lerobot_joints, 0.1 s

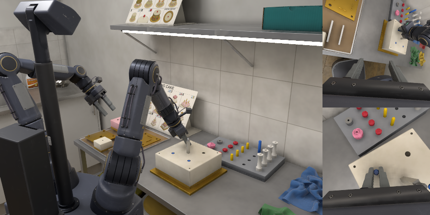R joints -31 35 -28 103 -48 38 88, 534 -233 121, 35 -34 -87, -70 -71 0, 12. L joints -16 -3 -6 113 16 56 -5, 383 111 285, 21 -57 -79, -15 -82 55, 64. Torso joints 531. Base. Camera -628 -757 749, 82 47 -33, 49 -87 -3
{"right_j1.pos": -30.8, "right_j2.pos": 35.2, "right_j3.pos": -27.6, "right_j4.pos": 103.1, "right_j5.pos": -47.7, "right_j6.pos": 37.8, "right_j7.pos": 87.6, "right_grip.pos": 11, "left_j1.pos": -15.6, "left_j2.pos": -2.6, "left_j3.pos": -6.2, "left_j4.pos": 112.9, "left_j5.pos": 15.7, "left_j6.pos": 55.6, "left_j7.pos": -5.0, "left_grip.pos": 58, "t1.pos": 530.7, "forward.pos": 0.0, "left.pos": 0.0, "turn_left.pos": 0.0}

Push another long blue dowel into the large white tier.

{"right_j1.pos": -30.7, "right_j2.pos": 35.4, "right_j3.pos": -27.7, "right_j4.pos": 103.2, "right_j5.pos": -47.8, "right_j6.pos": 37.4, "right_j7.pos": 87.8, "right_grip.pos": 0, "left_j1.pos": -15.6, "left_j2.pos": -2.6, "left_j3.pos": -6.2, "left_j4.pos": 112.9, "left_j5.pos": 15.7, "left_j6.pos": 55.6, "left_j7.pos": -5.0, "left_grip.pos": 58, "t1.pos": 530.7, "forward.pos": 0.0, "left.pos": 0.0, "turn_left.pos": 0.0}
